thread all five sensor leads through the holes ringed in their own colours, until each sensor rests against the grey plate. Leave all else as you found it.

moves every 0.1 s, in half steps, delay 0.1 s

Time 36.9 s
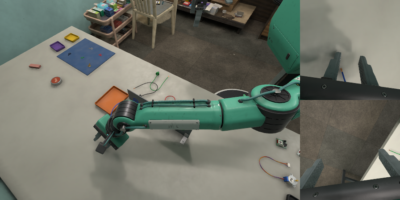C556 R548595428500600500498500400110e584555512 L449644296443582490431460560036e573584299

L510478506
L517456514498500499500
L534444524499504489500
L552446537498508477500
L567452545499512467500
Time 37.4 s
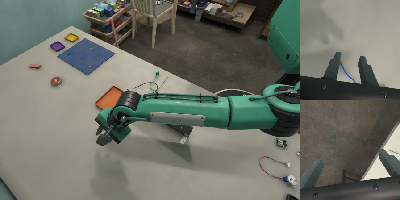C556 R548595428500600500498500400110e584555512 L455634301449586490430466562036e575576294

L576458550500514463500
L579462553502514462500e502464507
L580462551502516462500
L579460550504516461500
L577460551504516461500
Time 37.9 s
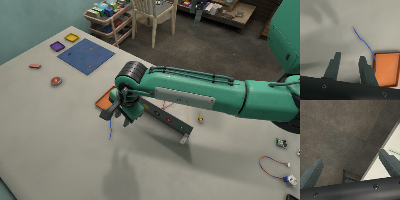C556 R548595428500600500498500400110e584555512 L476623315483598497432490572036e577567292

L583466556503518466500
L592472561502520473500e510480488
L598482564503520481500e519482472
L601492567502520491500e526486461
L594512563501518496500e523498464
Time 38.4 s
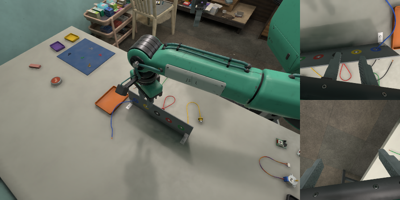C556 R548595428500600500498500400110e584555512 L498619329498600499443500582036e581561286

L582532555500516497500e516512472
L560560541503512497500e507522482
L540584527501508498500
L524584515501504498500
L516566512501504498500
